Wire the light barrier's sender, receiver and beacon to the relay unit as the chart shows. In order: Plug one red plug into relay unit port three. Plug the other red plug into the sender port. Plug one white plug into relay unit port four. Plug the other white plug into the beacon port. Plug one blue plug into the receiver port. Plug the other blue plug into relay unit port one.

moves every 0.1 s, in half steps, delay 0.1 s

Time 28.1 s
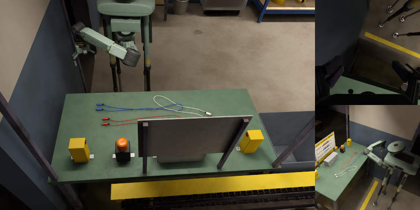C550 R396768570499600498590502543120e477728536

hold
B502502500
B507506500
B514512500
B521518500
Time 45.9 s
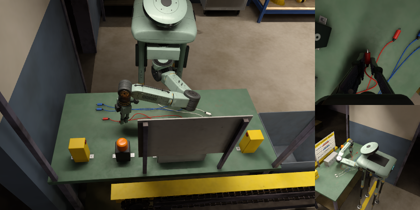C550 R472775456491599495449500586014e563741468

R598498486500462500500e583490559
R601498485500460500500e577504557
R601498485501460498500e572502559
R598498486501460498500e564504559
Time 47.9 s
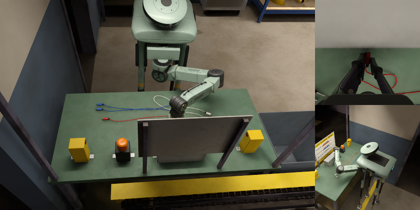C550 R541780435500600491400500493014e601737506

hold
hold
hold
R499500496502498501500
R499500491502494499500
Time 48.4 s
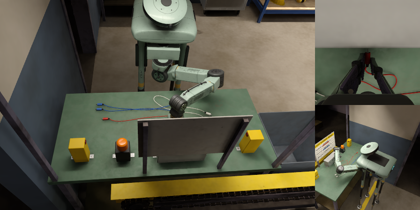C550 R541780435500599490400500493014e601737506

R497500489502494499500
R500500487
R502500486500498500500
R503500484
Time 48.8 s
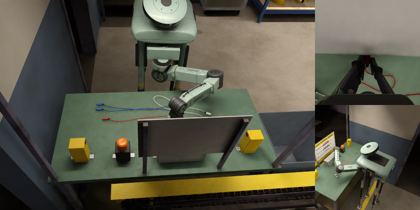C550 R541780432501600491401500489014e600736503

R501500484
R501500482
R502500480
R502500480
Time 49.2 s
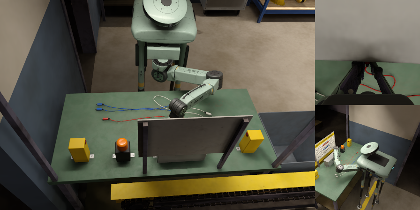C550 R541780431501600493401501489014e599736502

R501500484e496494499
hold
hold
hold
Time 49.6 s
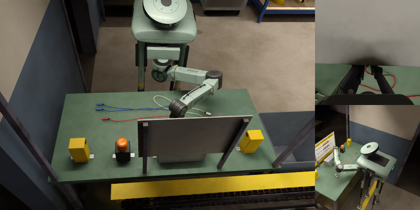C550 R541780430501600493401501489014e598736501

R503500484
R501500482
hold
hold
hold
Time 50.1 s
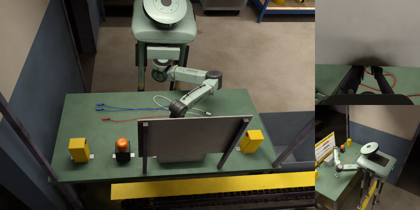C550 R541780430501600494401501489014e598736500

R500500492
R500500500
R499500502
hold
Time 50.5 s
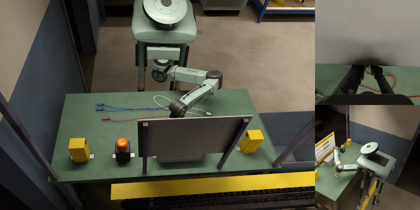C550 R541780430501600492401500489014e598736501

hold
R500500500500500500518
hold
R499494502500502500500
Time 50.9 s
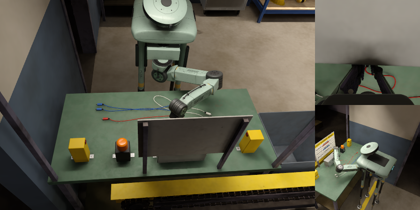C550 R541780430501600492401500489017e599736502

R498486508498504501500
R495478517494508500500
R492472527488512498500
R480468532482518499500
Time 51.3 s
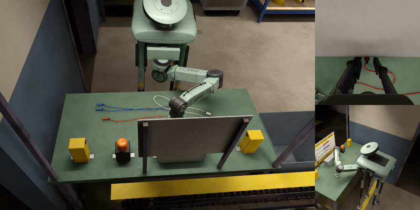C550 R540776433501599487400500495032e600735505

R467472532479524500500e515496532
R451482529477528501500e513500525
R440490526476530503500
R432494523475530505500
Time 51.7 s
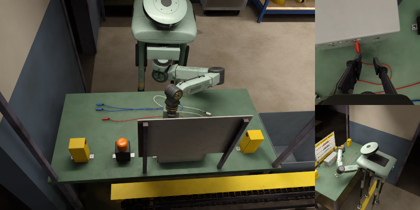C550 R532772439498596473401501511032e602734509

R428496522473532506500
R428496522474532509500e508526500
R427498522474530511500e507526498
R429498520476530511500
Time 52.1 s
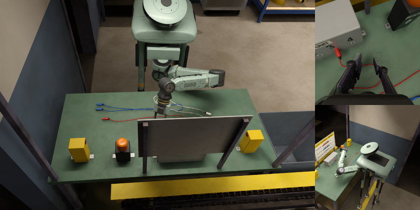C550 R516771444484588455406500535032e604740510

R426496523476532511500
R424498523478532512500
R422498524481532513500e498532480
R421500526489534509500
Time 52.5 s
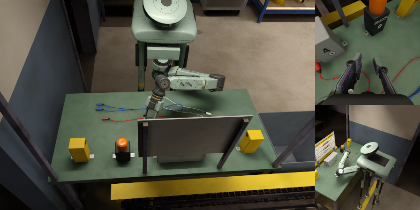C550 R500770449466578448416500555032e604747506

R418500527494534505500
R418504527502534499500
R420506528508534494500
R422506529512534487500e441470432
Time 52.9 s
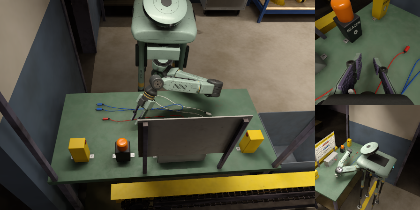C550 R485771454455578456430500572032e600748498

R427506528516532482500e431460431
R429506527515532479500e420460432
R427506526515532479500e413462434
R432506525513530477500
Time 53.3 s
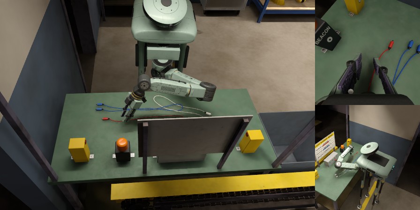C550 R468772460459588477451500587032e581739480

R432506525511530476500
R432510525509530476500
R436514524509530476500
R441518522508530475500
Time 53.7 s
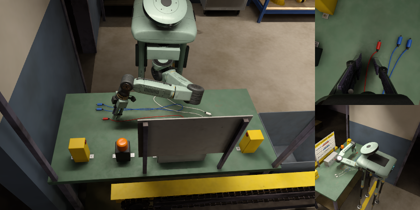C550 R454774465472596492471500596032e560733469

R446520519505530476500e402498466
R455522516503526478500e409516468
R467520513501522482500e426520475
R476516509502514488500e450508487
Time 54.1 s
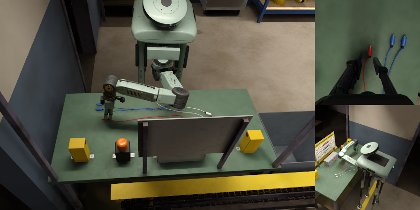C550 R445778469485599499489500599032e545734464

R486510504500508494500
R493504502499504498500
hold
hold
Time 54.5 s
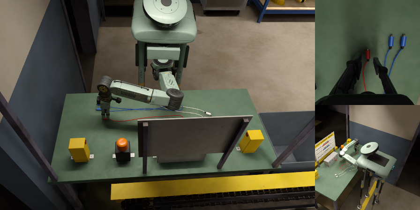C550 R442780469490599500494500600032e537735462

R500500500500500500500
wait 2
R500506500
R500514500500498500500
R499528502
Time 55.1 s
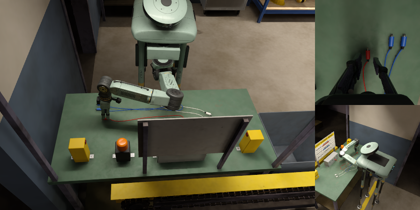C550 R442781470490600500494500600032e537735462

R499538502500496500500
R499540502
R502534501500498500500
R502522501
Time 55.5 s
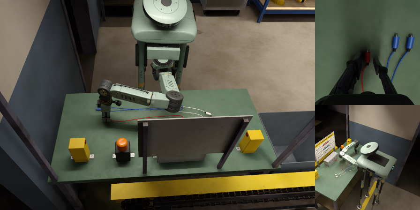C550 R442789470490600499492500600032e537739461

R500512500
hold
hold
hold
R500500500500500500468
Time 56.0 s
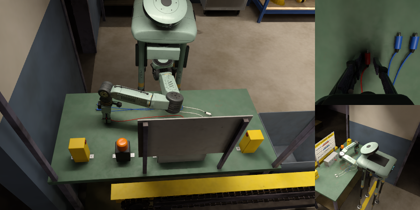C550 R442790470490600499492500600032e538740460

hold
hold
hold
hold
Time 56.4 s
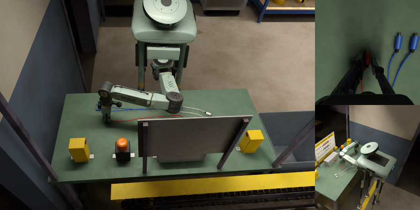C550 R442790470490600499492500600015e537740460

hold
hold
hold
hold
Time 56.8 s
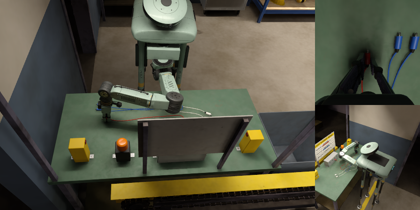C550 R442790470490600499492500600014e538740460

hold
R502494501
R506484500500498500500e506484506
R520468498500494500500
R535454496500490500500
R558446495500484500500
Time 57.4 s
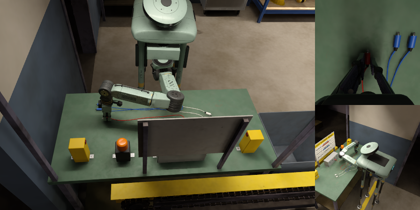C550 R444787470490600499490500600014e539737461

R577448494502480499500
R594458493502478499500e588482533
R605474492501478498500
R616486491500476500500
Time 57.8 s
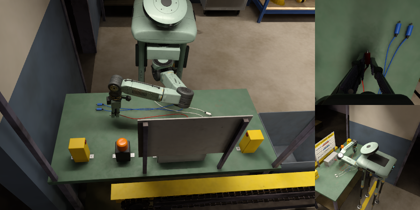C550 R461776468490599498475500597014e559733468

R618496490501474498500e608514552
R618500490501476498500e603514561
R616500491501476498500e599520566
R620500490502476499500e595524573
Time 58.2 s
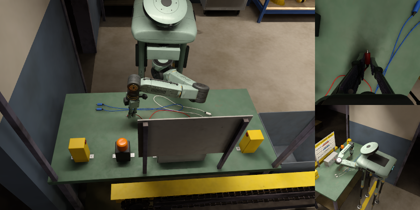C550 R483775467490599496461500592014e576736477

R621500489502476499500
R620500490501476498500e584508595
R618498490501476498500e573494604
R622498491501474498500e567494610
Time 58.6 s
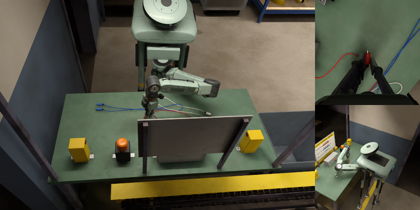C550 R510775464491599495444500583014e599740500

R620498490500474500500e557490616
R618500490501476498500e545494606
R618498490501476498500e535510590
R620498490501476498500e528502592
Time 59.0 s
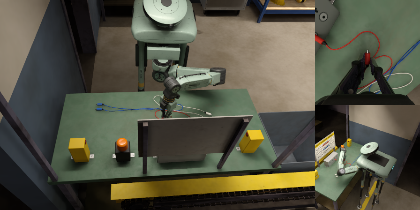C550 R535774462492600494430499571014e609740521

R620500490501476498500e518488591
R620498490499476498500e513492581
R620498490499476498500e511508566
R618498490501476498500e507508552
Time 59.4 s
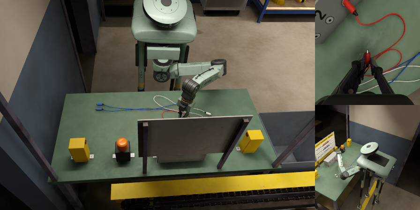C550 R556774461493600493420499560014e612739535

R616500489501474498500e498484554
R618500490500474500500e496478549
R618498490499476498500e498490535
R621498489499476498500e501502519
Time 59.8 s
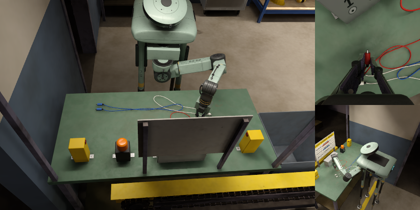C550 R584774459495600492410499543014e612738547

R618498490499476498500e501504511
R616498489499476498500e501504502
R618500490499476498500e501502496
R619500488501476498500e500500487
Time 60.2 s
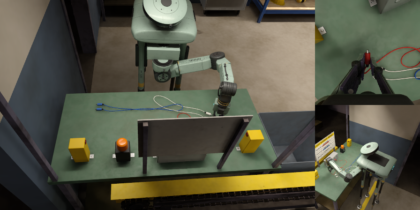C550 R606773457497600491404499529014e612739549

R617500487501476498500e499500481
R611502486501476498500e499498470
R604504481499476498500e498498464
R588512470499476498500
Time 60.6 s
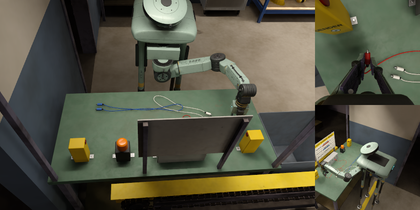C550 R633774455498600491400499510014e612739543

R570520461499478498500
R541526454499482498500
R522526454499486498500
R507516464499492498500
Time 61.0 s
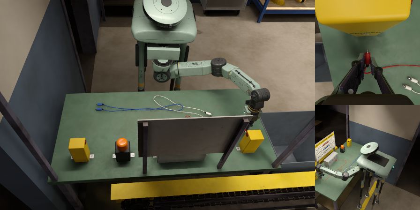C550 R646778447500600490400499495014e612741532

R501508477501496498500
R499504489
R499502496
hold
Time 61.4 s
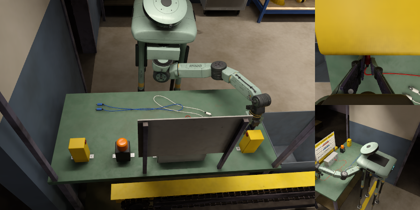C550 R646780443501600491400500492014e611742529

hold
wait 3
R497500495
R495500490500498500500
R495500488
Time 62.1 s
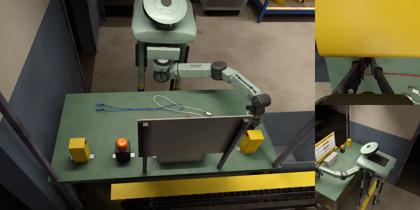C550 R646780443501600491400500492014e611742529

R497498489
R500498487
R500500485
R501500484
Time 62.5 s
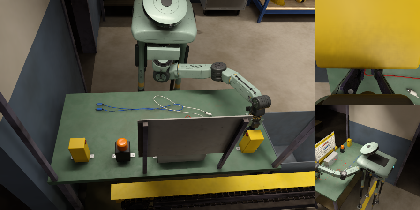C550 R645779440501600491400500491014e611742526

R500502479
R501502477e493492483
R501502477e493492488
Re498500493
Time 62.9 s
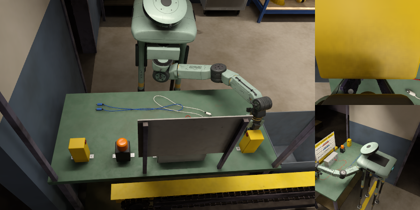C550 R646779438501600492400500491014e609741522

hold
hold
hold
R501502484
R501502482
